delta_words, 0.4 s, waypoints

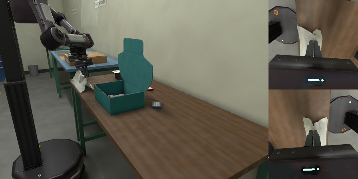R -341 331 1246, 8 100 4, -87 9 -48, 2. L -463 332 1470, 8 100 4, 87 -9 48, 2. Base. Camera 446, 0 33 94, 100 0 0

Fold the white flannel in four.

R right 16 up 33 away 9 tipaway 1 tipright 2 close 1 L right 15 up 32 away 8 tipaway 1 tipright 2 close 2 B500500500
